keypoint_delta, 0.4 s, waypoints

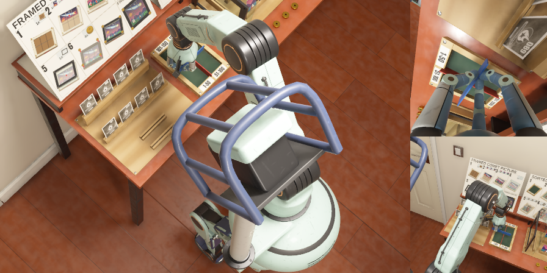R 89 1611 822, 5 100 -1, -75 5 66, 0, tips 0 -8 146, 6 5 145, -6 5 145. Base. Camera 1675, 9 94 34, 99 -10 0

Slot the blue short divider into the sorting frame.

R507507524504501500497501506t500516491i484489488m515489489 B500500500
